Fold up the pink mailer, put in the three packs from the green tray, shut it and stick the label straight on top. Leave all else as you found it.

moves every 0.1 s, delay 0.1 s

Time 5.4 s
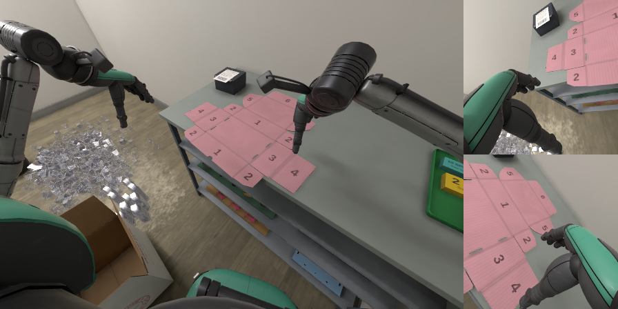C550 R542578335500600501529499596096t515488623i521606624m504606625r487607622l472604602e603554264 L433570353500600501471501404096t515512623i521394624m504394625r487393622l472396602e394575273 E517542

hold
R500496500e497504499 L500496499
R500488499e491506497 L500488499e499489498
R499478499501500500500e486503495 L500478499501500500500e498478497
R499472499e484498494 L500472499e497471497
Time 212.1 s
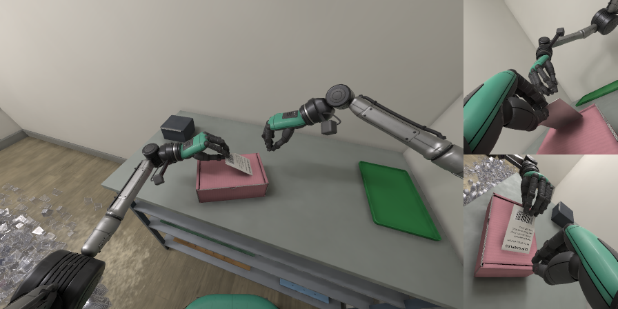C545 R534592353487599504406486532000t515541624i521551626m504549625r487551622l473553609e610558277 L495600349585552509448585495000t515459623i520448625m504447625r487452621l473450609e425598266 E500540

L490519499499500505500
L491519499499500505500
L494514499500500504500
Rt501503499 L497508499
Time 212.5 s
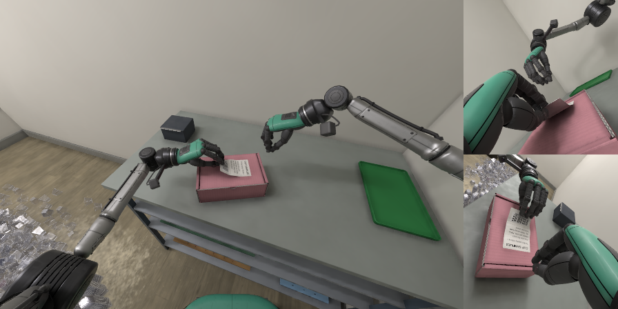C545 R534592353487599504406486532000t515541624i521551626m504549625r487551622l473553609e610558277 L491607349581558508443582494000t515459623i520448625m504447625r487451621l473450609e422597265 E500540

Lt501490497i500508497m501505498r501502499
L500500500
hold
hold
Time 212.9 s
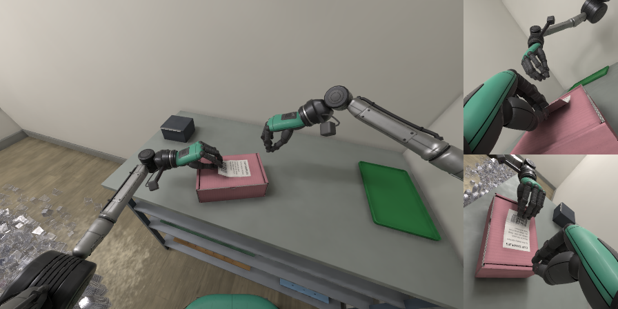C545 R534592353487599504406486532000t515541624i521551626m504549625r487551622l473553609e610558277 L490609349581558509442581494000t515459624i520448625m505448625r488451622l473450609e422597266 E500540

hold
hold
R500499500
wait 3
R483507497500493501500
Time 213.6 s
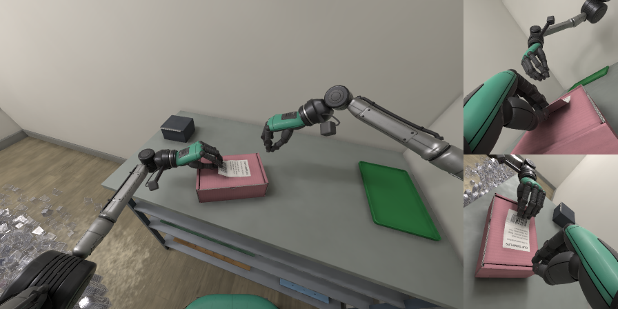C545 R534592353487599504406486532000t515541624i521551626m504549625r487551622l473553609e610558277 L490609349581558509442581494000t515459624i520448625m505448625r488451622l473450609e422597266 E500540

R467514495500486502500
R456519494500482502500e473511521
R458519495501483502500
R463522495501485501500
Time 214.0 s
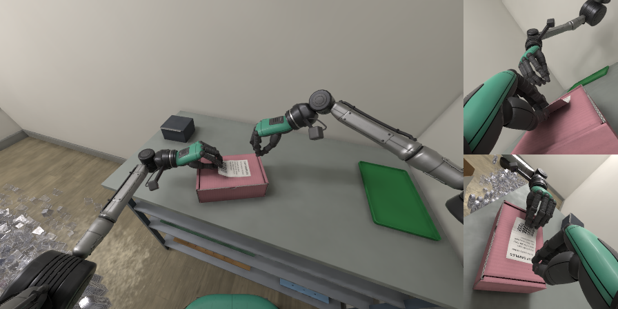C545 R521598351484599502402484514000t515541624i521551626m504549625r487551622l473553609e601561284 L490608348581559509442581494000t515459624i520448625m505448625r488451622l473450609e422597265 E500540

R471526495500487501500
R483526497500492501500
R493524499
R500520500
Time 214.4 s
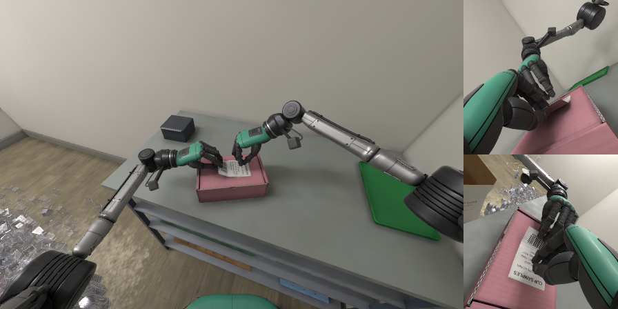C545 R511606350483599499401483500000t515541624i521551626m504549625r487551622l473553609e593565287 L490608349581559509442581494000t515459624i520448625m505448625r488451621l473450609e422597265 E500540

R501514499
R501509499
Rt501508497i500494497m501498499
Rt503522490i499486494m501494497
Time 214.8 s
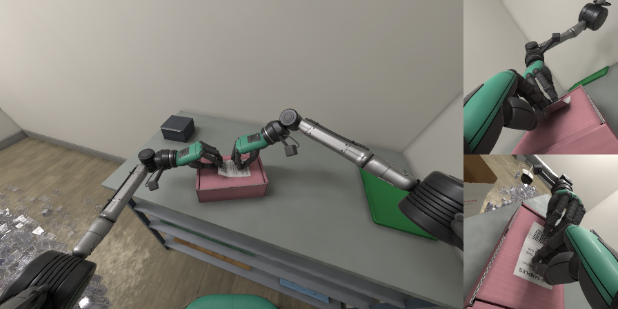C545 R511611351482598500402482499000t515543623i521552626m504550625r487551622l473553609e592568287 L490608349581559509442581494000t515460624i520449625m505448625r488451621l473450609e422597266 E500540

Rt505533480i498479489m501490494
Rt505534480i497479490 Lt502489496i500506497m499504498r500502499
Rm501491496 Lt501494498i500503499m500502499r500501499
Rt507530482i497479489m502492496 Lt501500500i499500500m501500500r500499500
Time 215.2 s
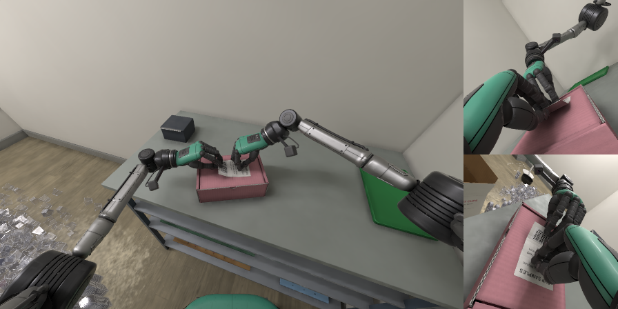C545 R511611350482598500402482499000t513548621i521550625m503548623r487551622l473553609e593568287 L490608349581558509442581494000t515460624i520449625m504448625r488451621l473450609e422597266 E500540

Rt507529482 Lt500501500i500499500m501499500l500499500
Lt500502500i500498500m500498500r500498500l500498500
Lt500502500i500498500m500497500r500497500l500497500
Lt500503500i500497500m500497500r500497500l500496500
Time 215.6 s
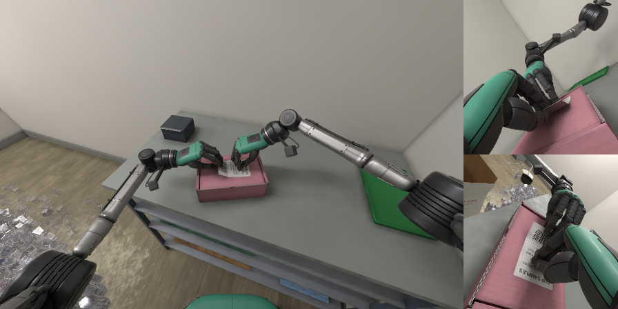C545 R511611350482598500402482499000t515548621i522551625m505548624r487551622l473553609e593568287 L490608349581559509442581494000t515461624i520447625m505446625r488450621l473449609e422597266 E500540

Rt505526484i497481491m499493497 Lt500510500i500491500m500491500r500489500l500489500
Rt503519489i498486493m499495498 Lt500511500r500488500
Rt502511494i499490497m499497500 Lt500510500m499494500r500491500
Rt501502498i499496499m500500501 Lt501507500r500495500l500494500
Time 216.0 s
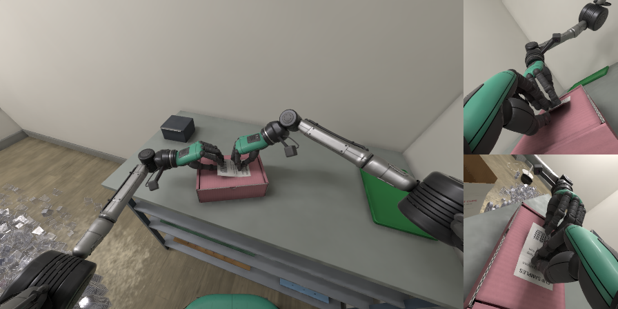C545 R511611350482598500402482499000t514549621i523550625m503548623r487551622l473553609e593568287 L491608349581559509442581494014t514469624i520440625m505439625r488441621l473440609e422597266 E500540

Rt499489503i497505502m500503502 Li501499501
Rt499490503i498503501 Li501499500
Ri500502500 Lt500502500
Rt499491502
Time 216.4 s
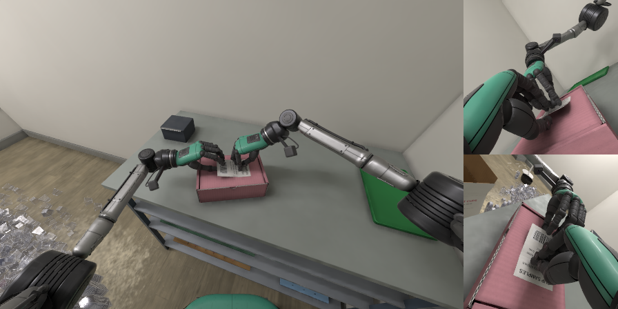C545 R511611350482598500402482499000t514551619i523549625m503548623r487551622l473553609e593568287 L490608349581558509442581494021t515473624i521437625m504437625r488436621l473434609e422597266 E500540

Rt498491502i501502500 Lt500501500
Rt498490502i501502501 Lt500500501
Ri501503501
Rt497490502 Lt500500501
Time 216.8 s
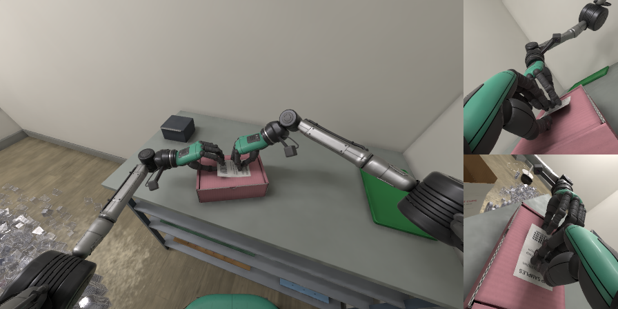C545 R510611350482598500402482499000t514550617i523549625m503547623r487551622l473553609e593568287 L490608349581559509442581494021t515473624i521437625m504437625r488436621l473434609e422597266 E500540

Ri502504501 L497500500t500499500
Rm499504503 L493500500
Ri502504502 L490499499t499499500
Rt496491503 L490499499t499498500
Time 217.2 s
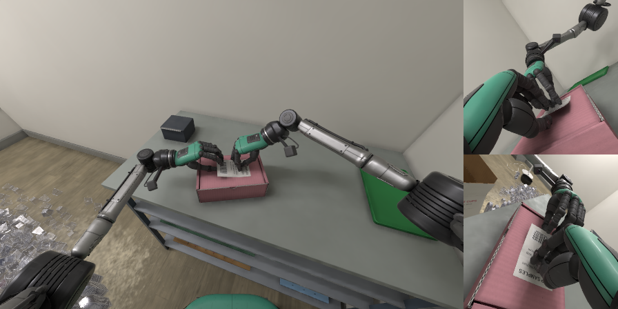C545 R510611350482598500402482499000t514549617i524549625m503547623r487551622l473553609e592568287 L489608348581559509442581494020t515472624i521437625m504437625r488436621l473434609e422597265 E500540

L490499499
Rt496492502m500503502 L488499500
L477496498
R502505500 L465492497
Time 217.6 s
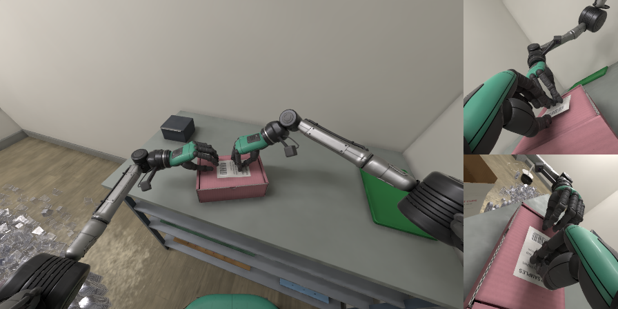C545 R510611350482598500402482499000t514547617i525550626m503547623r487551622l473553609e593568287 L484608348581559509442581494018t515470624i521437625m504437625r488436621l473434609e419596264 E500540

R501496499 L459487496
R498488499 L460483495
R483486498i499500500 L461479491
R469493496t498504499i498496499m500499500e486496510 L461477487e475489487
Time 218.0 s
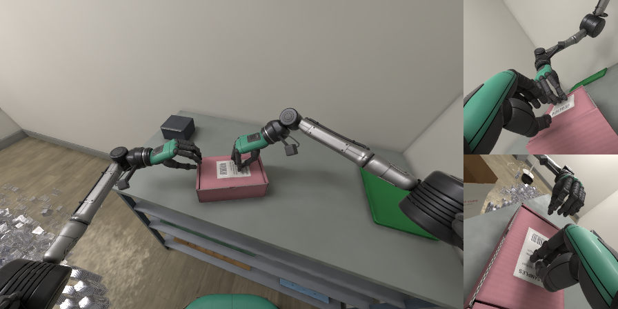C545 R510609350483598500402483499000t512542618i526553626m503550625r487551622l473553609e593567287 L470603346581559509442581494018t515470624i521437625m504437625r488436621l473434609e413594262 E500540

R473503496t499490502i498500500m500501500 L466479486
R488509499t499490502 L473482489
R499513500t499490502i499502500 L479484491
R502512500t500496502i499500500 L482485493
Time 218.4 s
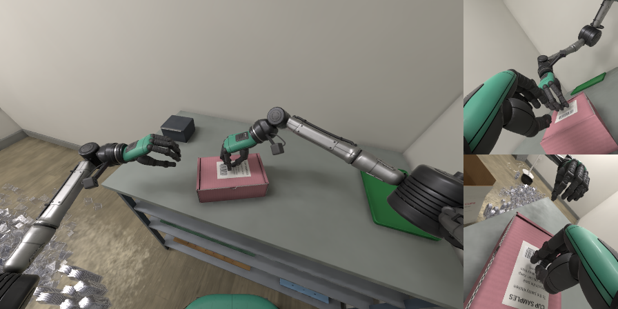C545 R502610349483599500401483499003t510534620i523552626m503551625r487551622l473553609e589567290 L456594341581559509442581494018t515470624i521437625m504437625r488436621l473434609e404591256 E500540

R501508500t502499502 L488490495
R501506500i499499500
R500497500t503499502
R497489500t503499502m501499500
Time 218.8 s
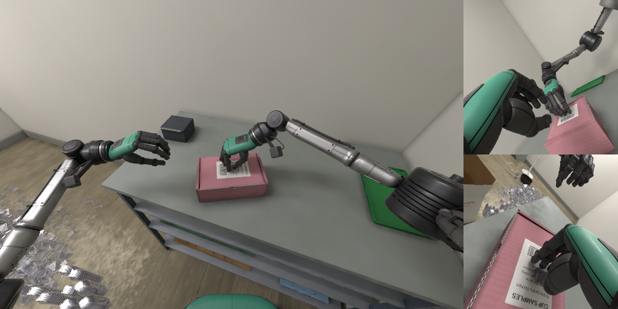C545 R502611349483598500402483500002t510534621i522552626m503551625r487551622l473553609e588568290 L451591339580559509442581494018t515470624i521437625m504437625r488436621l473434609e402590256 E500540

R482488499t503500502
R468493496
R472503495t501503501
R488509498t501503501i499499500
